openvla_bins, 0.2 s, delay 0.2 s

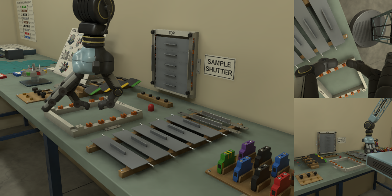R -155 29 842, -6 96 28, -98 0 -20, 21, tips 0 -26 158, 30 124 157, 0 19 160, -30 125 157. Camera 1225, 0 -96 -29

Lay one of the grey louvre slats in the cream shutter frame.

138 134 114 129 110 124 27 128 129 128 128 128 127 128 127 128 128 128 127
